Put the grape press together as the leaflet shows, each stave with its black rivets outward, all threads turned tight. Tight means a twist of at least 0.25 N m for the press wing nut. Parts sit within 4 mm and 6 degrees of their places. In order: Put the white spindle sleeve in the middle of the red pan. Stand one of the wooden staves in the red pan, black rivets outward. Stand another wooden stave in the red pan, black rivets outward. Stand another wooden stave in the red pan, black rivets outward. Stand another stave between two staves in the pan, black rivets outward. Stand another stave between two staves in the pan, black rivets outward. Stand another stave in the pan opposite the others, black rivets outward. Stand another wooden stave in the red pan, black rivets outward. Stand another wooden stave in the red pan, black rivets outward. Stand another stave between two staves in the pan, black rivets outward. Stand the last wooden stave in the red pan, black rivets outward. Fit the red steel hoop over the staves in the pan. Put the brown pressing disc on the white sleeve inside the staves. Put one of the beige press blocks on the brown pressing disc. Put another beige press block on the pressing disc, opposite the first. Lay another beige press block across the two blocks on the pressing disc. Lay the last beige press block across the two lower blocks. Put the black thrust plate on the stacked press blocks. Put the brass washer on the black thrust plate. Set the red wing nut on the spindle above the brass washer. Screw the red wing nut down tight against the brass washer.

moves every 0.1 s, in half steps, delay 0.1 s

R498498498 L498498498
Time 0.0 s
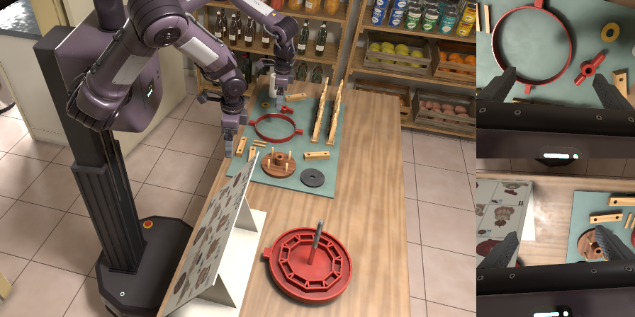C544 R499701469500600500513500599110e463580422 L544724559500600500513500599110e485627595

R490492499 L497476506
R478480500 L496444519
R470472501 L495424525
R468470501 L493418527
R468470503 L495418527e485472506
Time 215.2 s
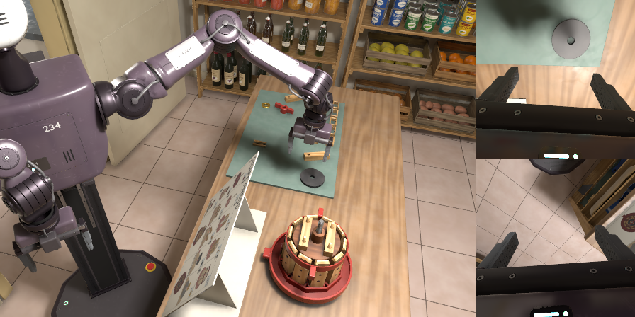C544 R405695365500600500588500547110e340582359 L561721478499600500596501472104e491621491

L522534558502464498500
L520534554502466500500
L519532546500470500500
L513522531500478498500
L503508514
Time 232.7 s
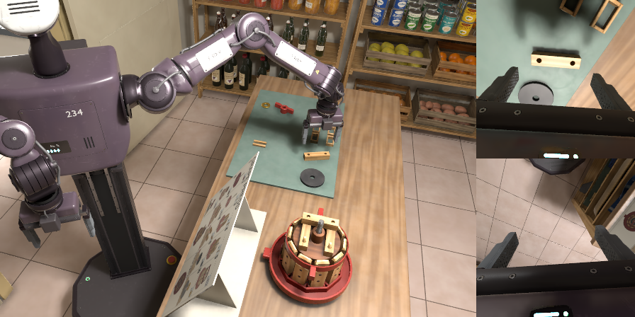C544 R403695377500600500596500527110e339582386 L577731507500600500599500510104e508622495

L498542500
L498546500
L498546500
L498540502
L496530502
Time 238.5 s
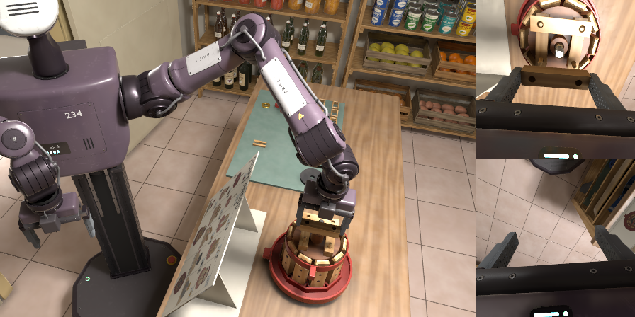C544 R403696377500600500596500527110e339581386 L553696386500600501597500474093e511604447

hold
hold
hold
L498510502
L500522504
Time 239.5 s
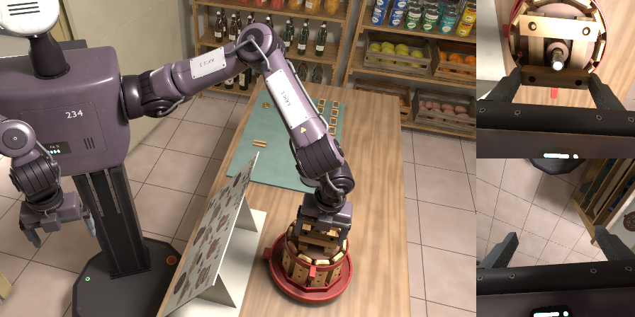C544 R403695377500600500596500527110e339581386 L554705386500600500596500474093e514609447

L496512502
L496506502
hold
hold
hold
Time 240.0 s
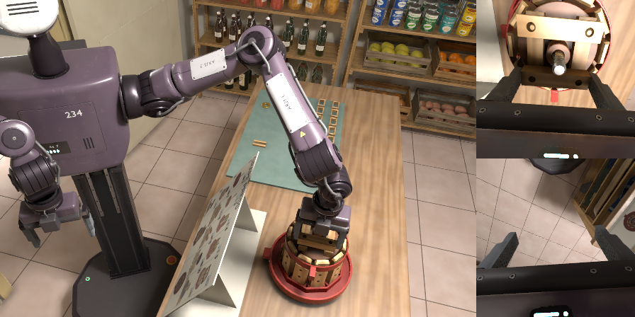C544 R403695377500600500596500527110e339581386 L553708386500600500596500474093e515610447

L498502502500500500511
hold
hold
hold
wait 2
L496484502
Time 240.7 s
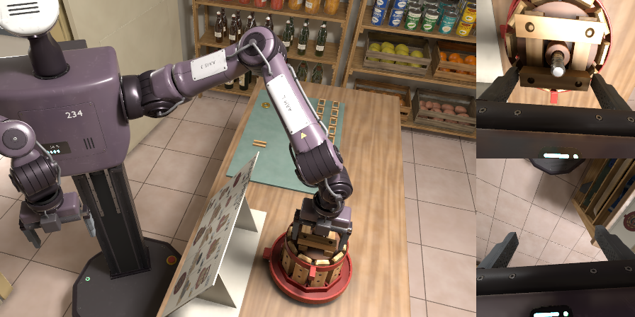C544 R404695377500600500596500527110e339582386 L554709386500600500596500474104e515610446

L496464502
L497452512
L501454528
L508470551500498500500
L513492581500496500500
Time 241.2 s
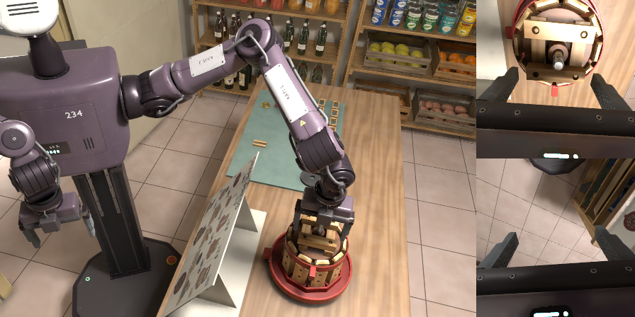C544 R403695377500600500596500527110e338581386 L554700389500600500596500474104e513607450

L515510601502496500500
L515518605502496500500
L515524605500496500500
L515526603500496500500
L513526603502496500500
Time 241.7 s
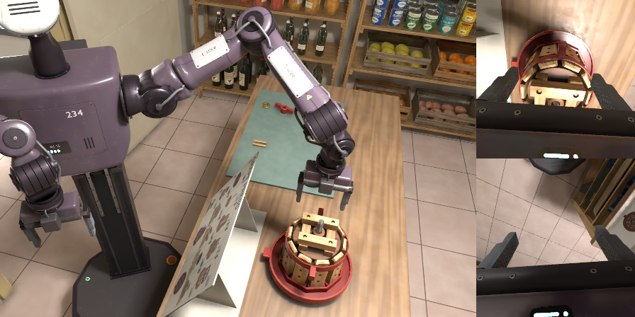C544 R403695377500600500596500527110e339582386 L559703415500600500597500477104e513609471

L513528603502496500500
L515530603500496500500
L515530603500496500500
L515532603500496500500
L515534601500496498500
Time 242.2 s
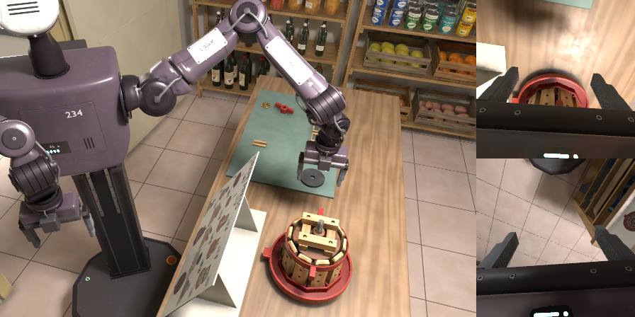C544 R403695377500600500596500527110e338582386 L563712443500600500598500481104e508609484

L515536599502496498500
L517538599502496500500
L514542593500496500500
L513548585500496498500
L509550569500496498500
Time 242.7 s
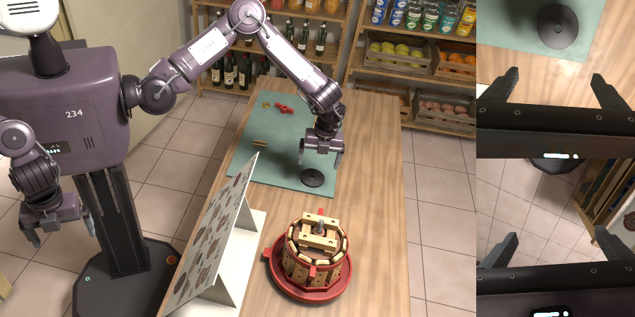C544 R403695377500600500596500527110e338582386 L568723470499600500599501484104e506611489

L504546542500496500500
L500532520
L499514506
hold
hold
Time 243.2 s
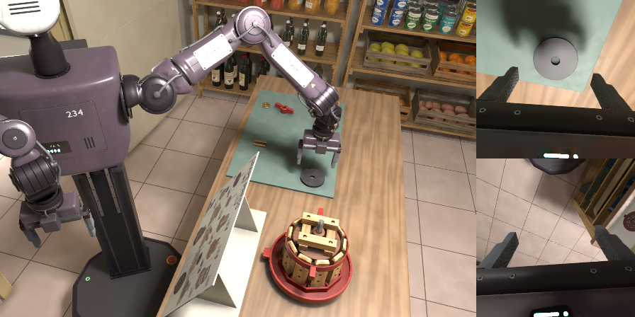C544 R403695377500600500596500527110e338582386 L570734480500600500599500487104e509616490

hold
L496516502
L496534502
L498544500
L498546500
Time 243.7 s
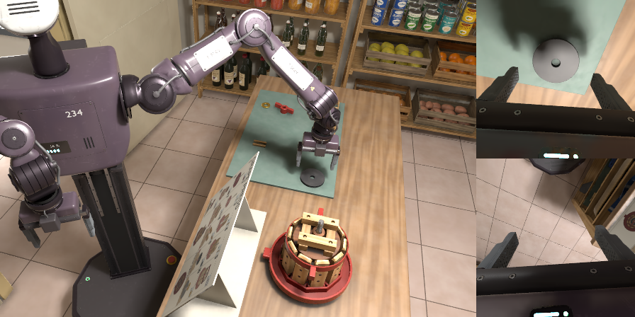C544 R403695377500600500596500527110e339582386 L570737480500600500599500487104e510619490

L496544500
L496540502
L498532502500500498500
L498522502
L496510500
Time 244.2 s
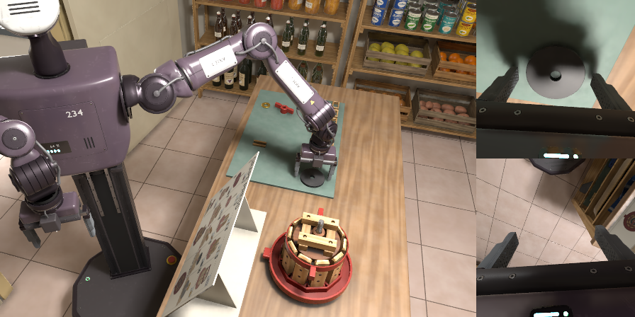C544 R403695377500600500596500527110e338582386 L570749480500600500599500487104e514626488

hold
hold
L498498500500500500460
L498500502500500500460
L498500502500500500460
hold
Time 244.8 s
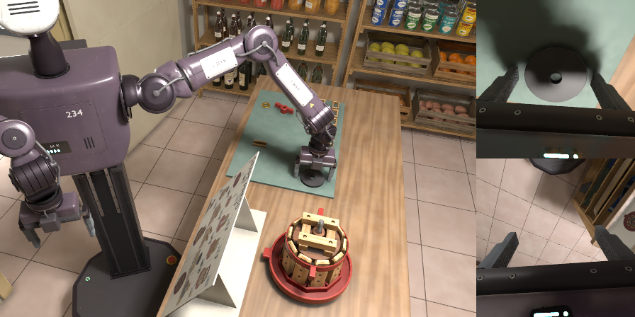C544 R403695377500600500596500527110e338582386 L570751480500600500599500487104e514627487

L498498500500500500460
L498498500500500500490
L498498500500500500490
L498498500500500500490
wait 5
L496476502
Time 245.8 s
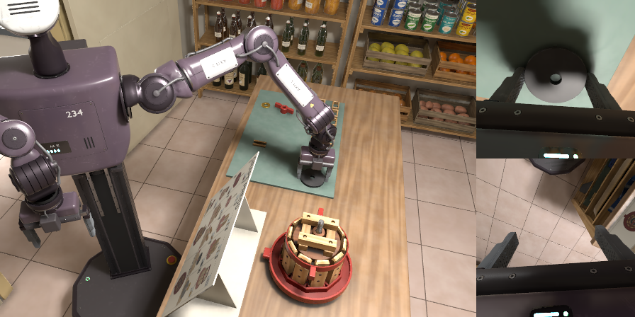C544 R403695377500600500596500527110e339582386 L570751480500600500599500487085e514627487

L496452498
L495438487
L490432467
L486428445
L484428427
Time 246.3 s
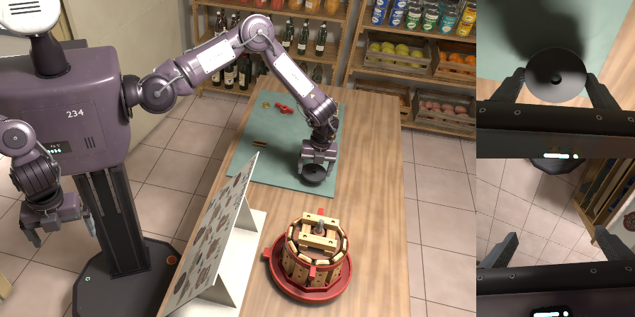C544 R403695377500600500596500527110e338582386 L569740476500600500599500487085e511620489

L485432419
L485436417
L483436415
L481436416
L481438414
